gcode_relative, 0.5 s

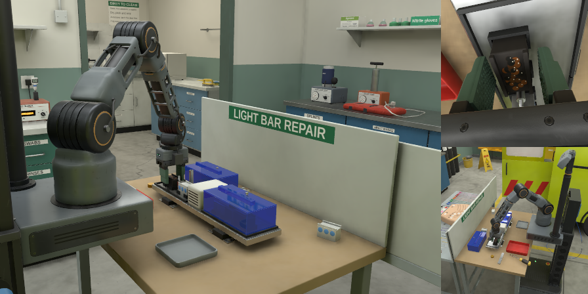R 438 271 69, 0 0 -100, 100 0 0, 48. Base. Camera -241 -951 513, 57 79 -23, 81 -58 2

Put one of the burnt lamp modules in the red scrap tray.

G91 G1 X0.0 Y0.0 Z0.0 A0.0 B0.0 C0.0 S25.7
